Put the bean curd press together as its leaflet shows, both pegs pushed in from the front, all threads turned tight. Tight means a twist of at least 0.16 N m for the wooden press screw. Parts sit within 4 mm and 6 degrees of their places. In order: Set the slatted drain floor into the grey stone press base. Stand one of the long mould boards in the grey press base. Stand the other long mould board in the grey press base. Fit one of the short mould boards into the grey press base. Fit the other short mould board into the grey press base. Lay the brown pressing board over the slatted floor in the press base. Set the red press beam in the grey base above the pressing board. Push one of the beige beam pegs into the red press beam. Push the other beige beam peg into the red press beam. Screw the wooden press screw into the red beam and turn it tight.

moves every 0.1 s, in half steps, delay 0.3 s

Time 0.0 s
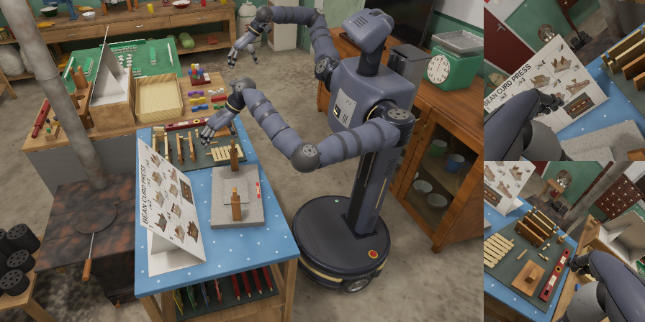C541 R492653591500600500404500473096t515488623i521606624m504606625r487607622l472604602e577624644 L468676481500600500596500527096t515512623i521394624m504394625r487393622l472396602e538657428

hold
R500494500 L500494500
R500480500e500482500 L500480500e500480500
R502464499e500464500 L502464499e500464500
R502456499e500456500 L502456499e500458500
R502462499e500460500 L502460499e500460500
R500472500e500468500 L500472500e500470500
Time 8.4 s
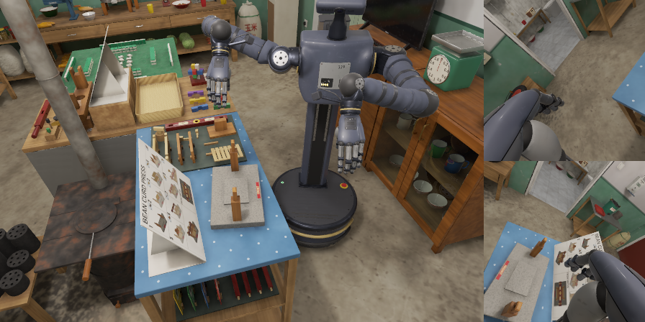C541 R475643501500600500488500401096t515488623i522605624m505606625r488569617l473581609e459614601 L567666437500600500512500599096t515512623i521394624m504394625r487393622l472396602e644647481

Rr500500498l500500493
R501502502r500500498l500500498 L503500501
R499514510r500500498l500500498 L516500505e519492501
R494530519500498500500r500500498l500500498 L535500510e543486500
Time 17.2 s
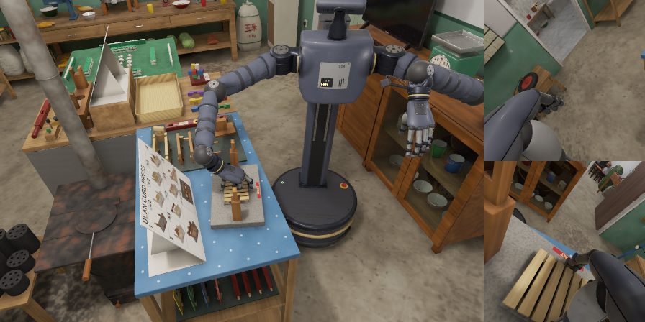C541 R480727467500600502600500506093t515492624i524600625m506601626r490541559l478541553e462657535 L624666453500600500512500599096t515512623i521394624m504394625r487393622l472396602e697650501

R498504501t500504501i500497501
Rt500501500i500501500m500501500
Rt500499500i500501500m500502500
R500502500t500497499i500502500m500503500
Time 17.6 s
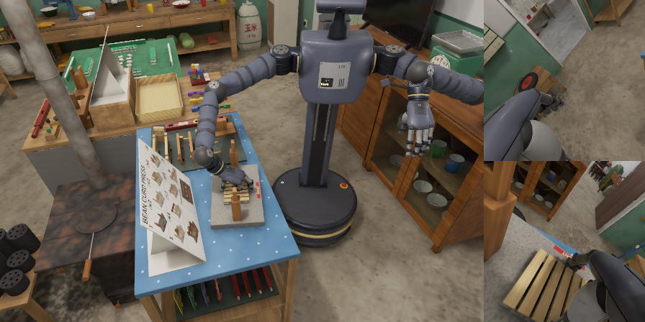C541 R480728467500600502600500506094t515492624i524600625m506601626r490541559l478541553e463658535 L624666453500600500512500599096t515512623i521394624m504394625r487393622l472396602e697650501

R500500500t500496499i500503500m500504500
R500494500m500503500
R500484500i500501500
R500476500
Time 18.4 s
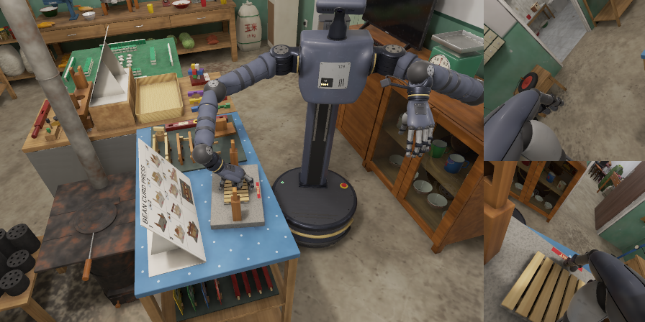C541 R480725467500600502600500505096t515487623i524605624m506606626r490541559l478541553e462657535 L624666453500600500512500599096t515512623i521394624m504394625r487393622l472396602e697650501

R500500500r500500502l500500502
Rr500500502
hold
Rl501498502e501482493
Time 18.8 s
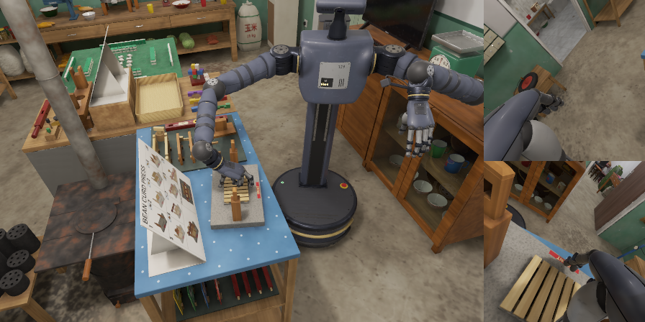C541 R480722467500600502600500505096t515487623i524606624m506606626r490540565l478541556e461655536 L624666453500600500512500599096t515512623i521394624m504394625r487393622l472396602e697650501

Re501468490
Re502468487
Re503472489
Re503476494
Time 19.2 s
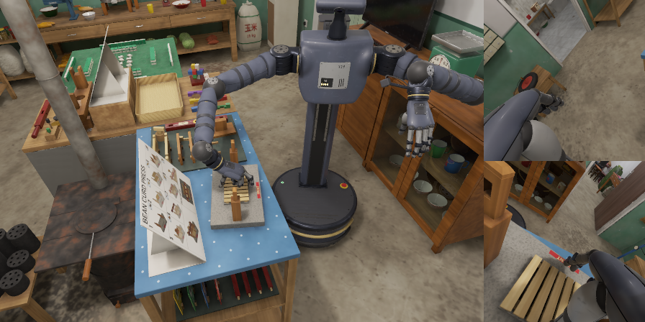C541 R480722467500600502600500506096t515488623i524606624m506606626r490540566l479539559e462652535 L624666453500600500512500599096t515512623i521394624m504394625r487393622l472396602e697650501

Re507476487
R500500500e509474486 Le500500500
Re510468485
Re509472491
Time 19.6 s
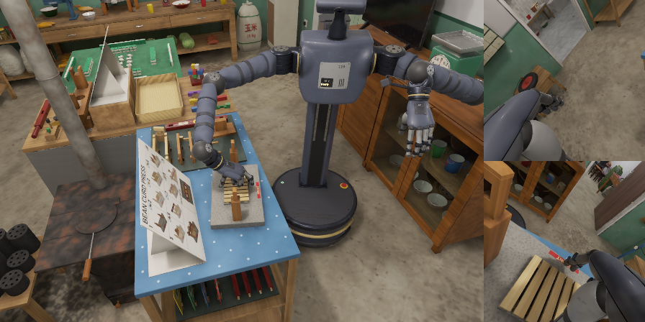C541 R480722467500600502600500506096t515488623i524606624m506606626r490540566l479539559e462647533 L624666453500600500512500599096t515512623i521394624m504394625r487393622l472396602e698650501

hold
hold
hold
hold
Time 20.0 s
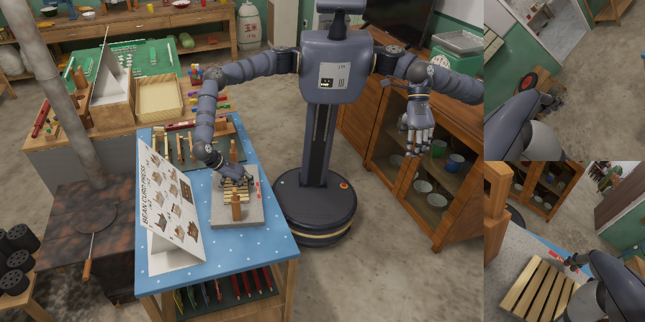C541 R481722467500600502600500505096t515488623i524606624m506606626r490540566l479539559e464641531 L624666453500600500512500599096t515512623i521394624m504394625r487393622l472396602e698650501

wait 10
R493494504500506500500t500511502i499488502m500492500
R485490510500514500500t500515502i499483502m500488500
R474488519500524500500e473502542
R463488524500532500500i500489499m500489499e466506559
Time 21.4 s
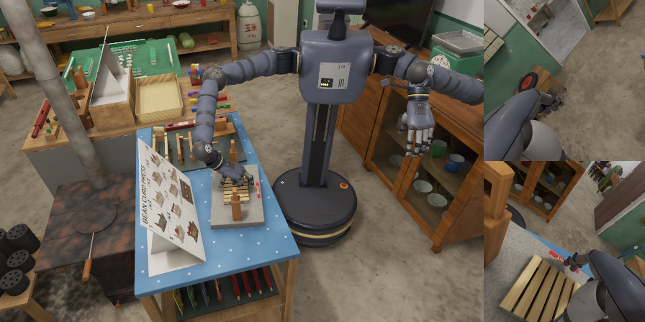C541 R480722467500600502600500505096t515488623i524606624m506606626r490540566l479539559e463641532 L624666453500600500512500599096t515512623i521394624m504394625r487393622l472396602e697650501

R458490527500536500500t500504500i500490500m500489500e465510566
R458492527500536500500t500500499i500489500m500488500e469514569
R457492530500538500500t500501498i500488500m500488500
R457490530500538500500t500506499i500490500m500488500
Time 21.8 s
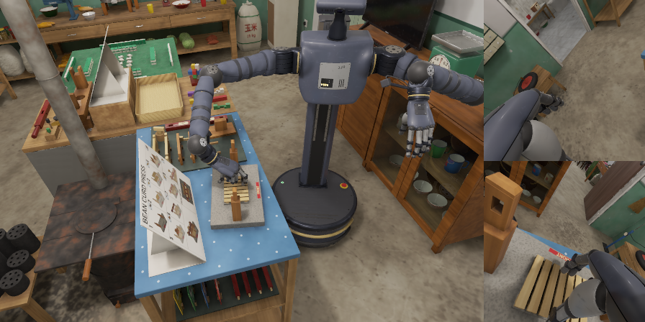C541 R474719471500600502599500485070t515504627i523587625m506592625r490540566l479539559e457642544 L624666453500600500512500599096t515512623i521394624m504394625r487393622l472396602e697650501

R458490527500538500500t500508500i500494500m500489500
R458494527500538500500t500510500i500497500m500495500
R458492527498538501500t500511500m500497500
R459492529498538501500t500511500
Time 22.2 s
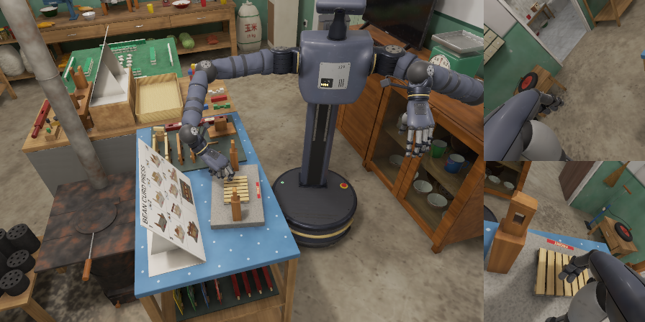C541 R464717477501600502590500457052t515508625i523573626m506576625r490540566l479539559e452643558 L624666453500600500512500599096t515512623i521394624m504394625r487393622l472396602e697650501

R459492529500536500500t500502499i500498499m500497499
R458494527500536500500t500502500i501500500m500499500
R458494527500538500500t500502500
R460494526500538500500t500503500i500501500
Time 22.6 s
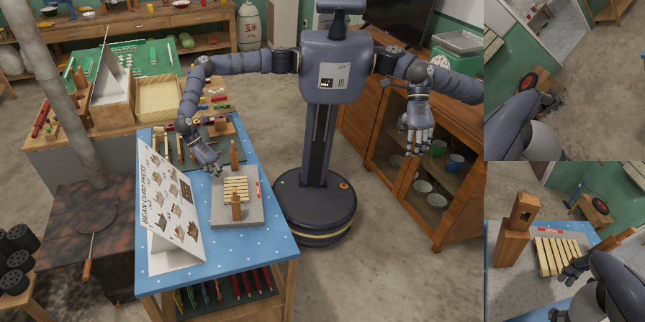C541 R455716484501600501574500433037t515520625i523572626m506572625r490540566l479539559e450645572 L624666453500600500512500599096t515512623i521394624m504394625r487393622l472396602e697650501

R460494526498538501500
R460494526498538501500
R460494526500538500500
R460496526500536500500
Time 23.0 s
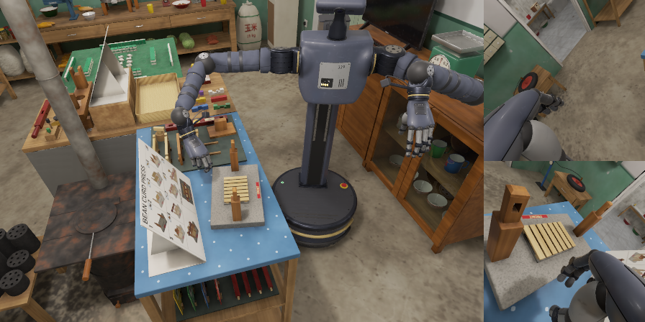C541 R447715489501600501555500416035t515521625i524571625m506571625r490540566l479539559e450646580 L624666453500600500512500599096t515512623i521394624m504394625r487393622l472396602e697650501

R461496525500536500500
R462496527501538502500e508514536
R460496526501538502500
R461496525500538500500
